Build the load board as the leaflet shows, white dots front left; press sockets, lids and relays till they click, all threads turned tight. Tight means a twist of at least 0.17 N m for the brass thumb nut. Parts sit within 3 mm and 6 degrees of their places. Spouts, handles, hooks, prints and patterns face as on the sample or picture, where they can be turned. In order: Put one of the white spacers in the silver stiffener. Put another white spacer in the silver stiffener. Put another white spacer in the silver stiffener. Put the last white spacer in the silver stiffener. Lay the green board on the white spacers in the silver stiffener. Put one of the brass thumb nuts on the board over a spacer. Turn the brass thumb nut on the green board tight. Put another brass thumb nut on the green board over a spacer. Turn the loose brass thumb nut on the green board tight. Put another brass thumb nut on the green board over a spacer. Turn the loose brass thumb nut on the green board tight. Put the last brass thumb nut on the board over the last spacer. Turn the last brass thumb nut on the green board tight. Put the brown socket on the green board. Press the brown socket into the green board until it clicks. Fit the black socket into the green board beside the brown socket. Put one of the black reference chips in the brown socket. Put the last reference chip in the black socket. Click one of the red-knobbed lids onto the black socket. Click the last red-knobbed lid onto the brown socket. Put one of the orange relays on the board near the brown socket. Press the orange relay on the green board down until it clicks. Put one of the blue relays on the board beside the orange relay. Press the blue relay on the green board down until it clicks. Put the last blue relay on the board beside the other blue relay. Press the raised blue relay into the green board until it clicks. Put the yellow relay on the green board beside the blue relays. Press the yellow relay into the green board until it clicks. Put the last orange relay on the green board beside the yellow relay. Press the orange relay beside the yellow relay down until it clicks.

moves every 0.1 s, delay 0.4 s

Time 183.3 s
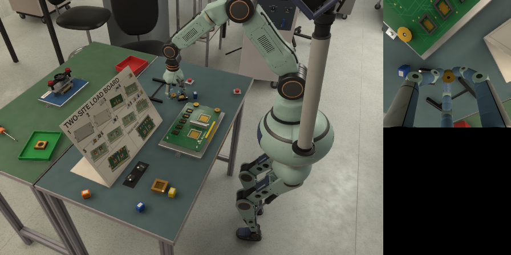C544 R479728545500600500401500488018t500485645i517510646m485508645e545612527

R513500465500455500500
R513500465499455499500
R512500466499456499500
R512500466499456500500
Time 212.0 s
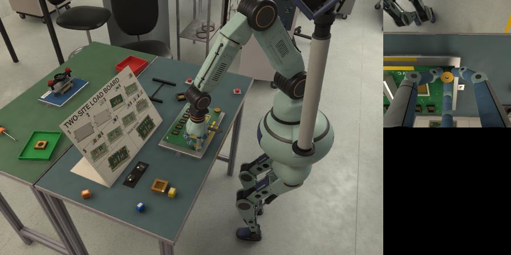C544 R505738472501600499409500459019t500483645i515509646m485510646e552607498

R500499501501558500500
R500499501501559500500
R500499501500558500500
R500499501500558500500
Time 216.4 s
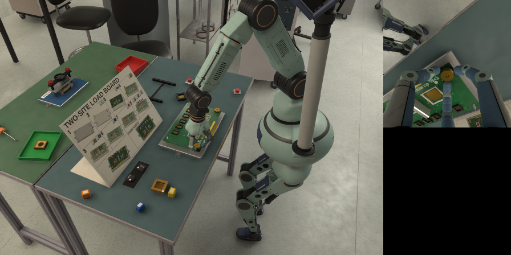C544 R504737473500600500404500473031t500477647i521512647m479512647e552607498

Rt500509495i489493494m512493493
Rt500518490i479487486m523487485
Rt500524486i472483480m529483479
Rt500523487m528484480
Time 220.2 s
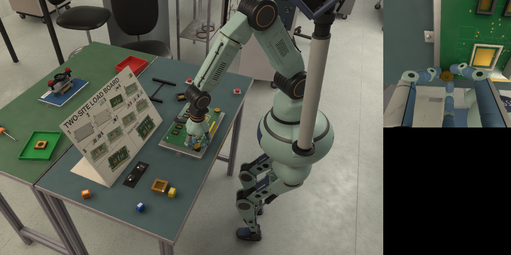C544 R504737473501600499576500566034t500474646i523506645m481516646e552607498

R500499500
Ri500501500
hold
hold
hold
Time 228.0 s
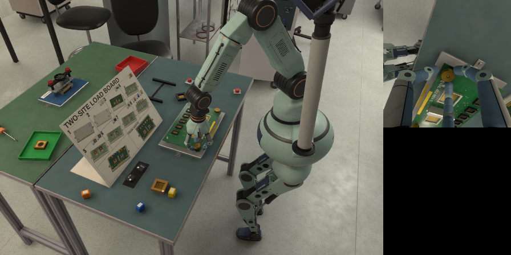C544 R505738473500600500410501544040t500471646i523513645m477516646e552607498

hold
hold
hold
hold
hold
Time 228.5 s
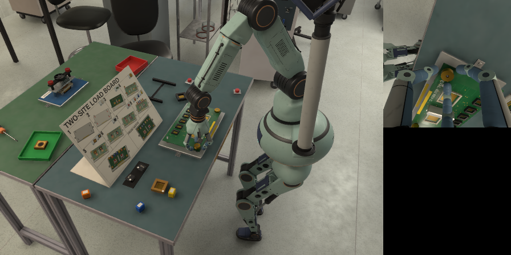C544 R505737473500600500410501544041t500472646i525514646m476515646e552607498

R500500500500497500500
R500500500500493500500
R500500500500487500500
R500500500500480500500
R500500499500474500500
R500500499500470500500
R500500499500472500500
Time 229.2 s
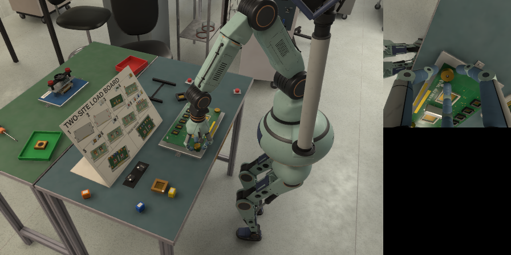C544 R505737473500600500406500533041t500472646i525514646m476515646e552607498

R499500500500478500500
R499500500500485500500
R500500500500491500500
R500500500500495500500
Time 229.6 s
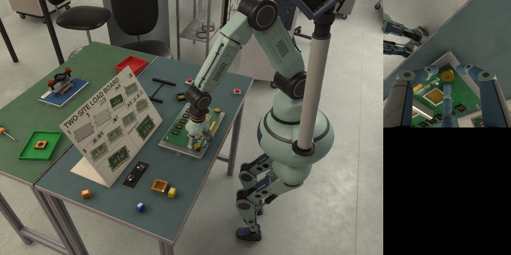C544 R505737472500600500400500492041t500472646i525514646m476515646e552607498

hold
hold
hold
hold
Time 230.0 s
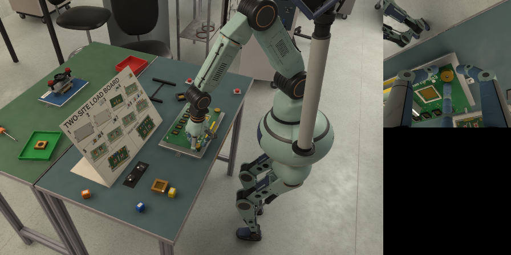C544 R504737472500600500403500475041t500472646i525514646m476515646e552607498

Rt500504500i497498500m504497500
hold
Rt500504500i497498500
Rt500504500i497498500m504498500
Rt500504500i497498500m504498500
Rt500504500i497498500m504498500
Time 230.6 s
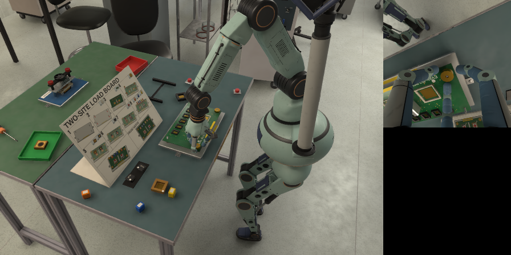C544 R504738473500600500403500475036t500475646i523513646m478513646e552607498

Rt500504500i497498500m504498500
Rt500502500i497498500m504498500
Rt500499500i497498500m504498500
Ri496498500m500499500
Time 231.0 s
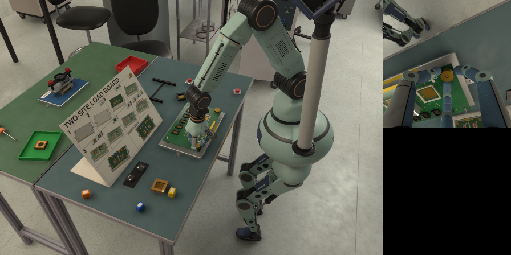C544 R504737473500600500403500476027t500479646i520511646m482510646e552607498

Rt500506498i495497498m506496497
Rt500515494i484491491m517490490
Rt500518492i480489488m521488487
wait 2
Ri481491489
hold
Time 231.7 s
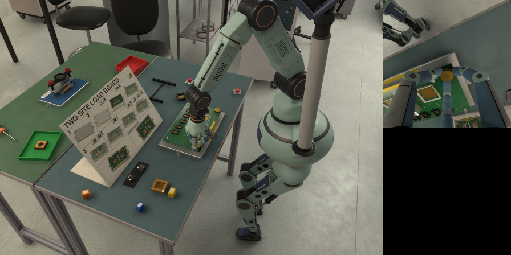C544 R504738472500600500403500476020t500482646i516509646m485509646e552607498

hold
R500499500500505500500
R500499500500510500500
R500500500500511500500
R500500500500511501500t500516492i479492488m521486486
R500499500500512501500t500518491i475491486m523484484
R500499500500512500500t500521488i473490483m525482481
R500499500500511500500i471490482m525481480
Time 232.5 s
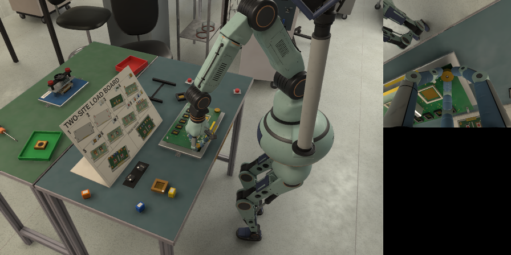C544 R504738473500600500401500485020t500482646i517508646m486510646e552607498

R500499499500511500500t500521488
R500499499500508500500m523479481
R500499499500506500500
R500499499500505500500
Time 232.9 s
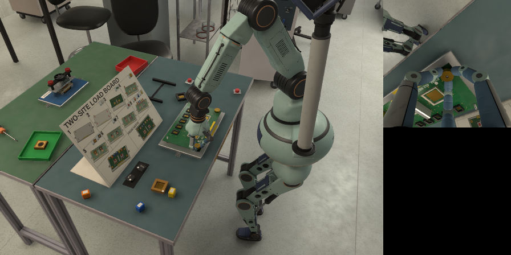C544 R504738473500600500400500502019t500482646i517507646m488511646e552607498

R500499499500504500500i474488483m522477481
R500499499500504500500
R500499499500504500500
R500500500500500500500t500522488m520476481
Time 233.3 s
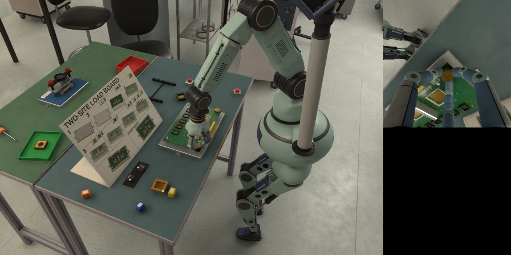C544 R504738473500600500401500514019t500482646i515509645m489512646e552607498

hold
hold
Ri473489483m520475481
hold
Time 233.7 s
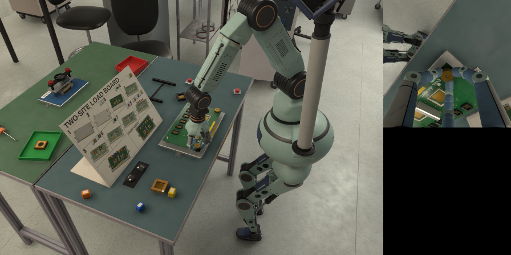C544 R504738473500600500402500518019t500482646i516509645m489512645e552607498

Rt500520489i476489485m520478482
Rt500509496i488495495m510491494
R500499499t500499500i501500500m499500500
Rt500497500i502501500m498501500
R500499500t500496500i503502500m496502500
Rt500495500i505503500m493501500
R500499500t500495500i505503500m491500500
R500495500t500497501i502502501m493499501
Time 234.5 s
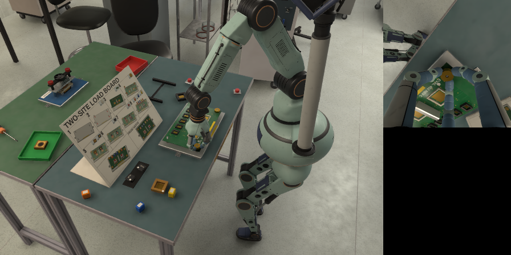C544 R504737473500600500401500516023t500480646i517509646m487513646e552607498

R500489502500499500500i501501501
R500484510500495500500
R501481522500489500500t500499500i501501500m499500500
R500484537500482500500
